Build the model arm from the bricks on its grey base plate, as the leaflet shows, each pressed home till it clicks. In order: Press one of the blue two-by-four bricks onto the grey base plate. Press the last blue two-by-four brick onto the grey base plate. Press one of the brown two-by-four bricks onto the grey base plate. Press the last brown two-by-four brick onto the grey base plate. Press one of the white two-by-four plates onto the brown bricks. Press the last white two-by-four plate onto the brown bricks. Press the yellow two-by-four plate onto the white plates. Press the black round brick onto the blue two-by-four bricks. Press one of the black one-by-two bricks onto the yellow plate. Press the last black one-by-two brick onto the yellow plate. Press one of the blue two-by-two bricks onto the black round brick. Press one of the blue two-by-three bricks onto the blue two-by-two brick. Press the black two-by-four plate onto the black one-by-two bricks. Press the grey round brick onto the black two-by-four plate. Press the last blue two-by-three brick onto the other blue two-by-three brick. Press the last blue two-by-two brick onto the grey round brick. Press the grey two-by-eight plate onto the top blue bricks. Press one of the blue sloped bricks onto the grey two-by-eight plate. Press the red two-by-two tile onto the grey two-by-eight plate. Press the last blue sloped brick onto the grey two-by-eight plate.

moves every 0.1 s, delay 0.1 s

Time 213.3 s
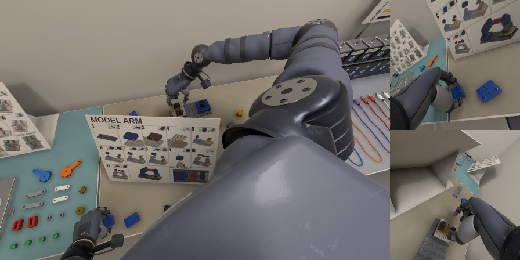C562 R482639356500600500405500469026t515518624i515575625m506544574r490540566l479539560e576563347 L423660245500600500546500411026t515475624i523433625m506434625r490459558l479460552e390581162 E454562

L479474529500497500500
L474478537500496500500r499499499l500499499
L473476539499496500500e487493528
L475471536500496500500e487489527
L479464532500496500500
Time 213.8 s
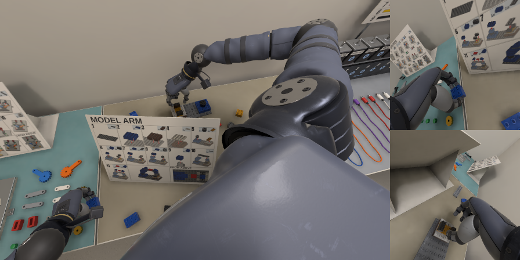C562 R482639356500600500405500469026t515518624i515575625m506544574r490540566l479539560e576563347 L412646260500600500551500414026t515475624i523433625m506434625r490458556l478459551e384576172 E454562

L484459528500496500500
L488455523500496501500
L490452519500496501500
L491451518500496500500e492478518
L492451517500496500500
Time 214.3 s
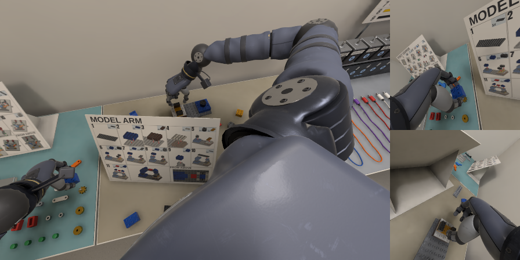C562 R482638356500600500405500469026t515518624i515575625m506544574r490540566l479539560e576563347 L403623275500600500558500418026t515475624i523433625m506434625r490458556l478458551e379568183 E454562

L492451516500494500500
L491451514500493500500
L491455513500492500500
L492460511500492500500e497479518
L493469508500493500500
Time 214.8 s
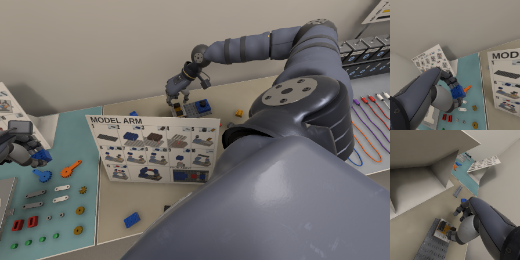C562 R482639356500600500405500469026t515518624i515575625m506544574r490540566l479539560e576563347 L399597283500600500567500426026t515475624i523433625m506434625r490458556l478458551e376558194 E454562

L495477506500495500500
L497488503500497500500
hold
L499500500
hold
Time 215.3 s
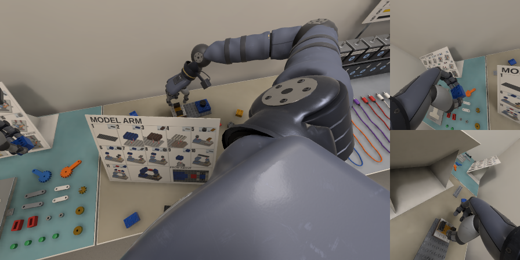C562 R482639356500600500405500469026t515518624i515575625m506544574r490540566l479539560e576563347 L396586286500600500573500431026t515475624i523433625m506434625r490458556l478458551e376552198 E454562

hold
hold
B500500498
B500500491
B500500481
B500500471
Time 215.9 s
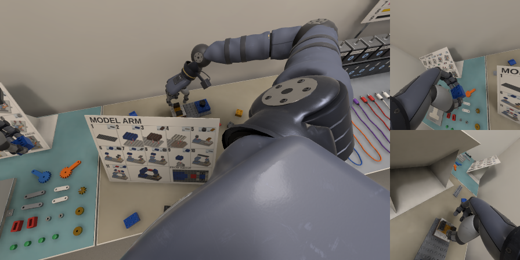C562 R482639356500600500405500469026t515518624i515575625m506544574r490540566l479539560e576563347 L396586286500600500573500431026t515475624i523433625m506434625r490458556l478458551e376552199 E454562

R502500501 L502500501 B500500461
L502500502 B500500452
B500500445
R501500500 B500500439
B500500432
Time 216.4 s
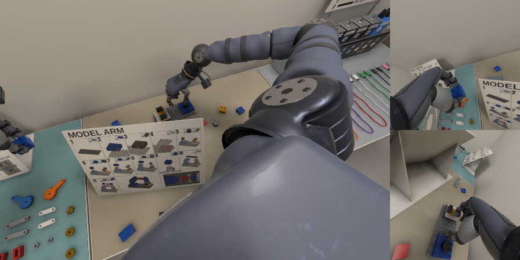C562 R482639356500600500405500469026t515518624i515575625m506544574r490540566l479539560e576563347 L396586286500600500573500431026t515475624i523433625m506434625r490458556l478458551e376552199 E454562

L501499500 B500500427
R501500500 B500500424
B500500422
Lt501476493m500511496r500499499 B500500420
B500500421
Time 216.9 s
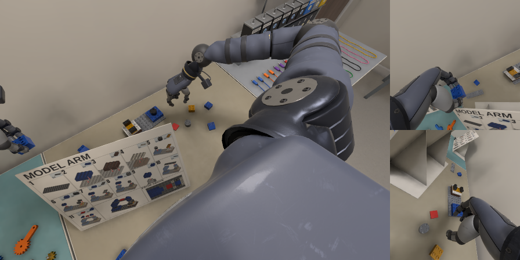C562 R483639356500600500405500469026t515518624i515575625m506544574r490540566l479539560e576563347 L397586286500600500573500431026t515475624i523433625m506434625r490458556l478458551e376552199 E454562

B500500422
B500500425
B500500429
B500500434
B500500440
